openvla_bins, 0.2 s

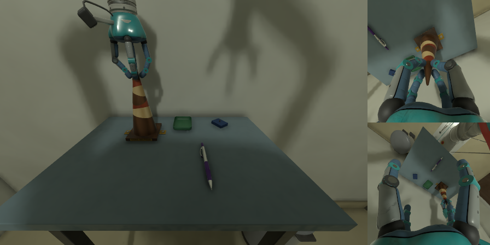R 139 -275 105, 0 88 48, -99 -6 11, 126, tips 0 -73 123, 72 0 123, 0 72 123, -72 0 123. L -136 -137 343, 1 88 47, -96 14 -25, 17, tips 0 14 124, 16 0 123, 0 -16 123, -16 0 123. Base. Camera 241, 0 -88 -48

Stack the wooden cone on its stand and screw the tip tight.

128 128 128 128 128 128 255 128 128 128 128 128 128 128 128 128 128 128 128 128 128 128 128 128 128 0 128 126 126 124 128 126 128 131 126 131 128 126 128 128 128
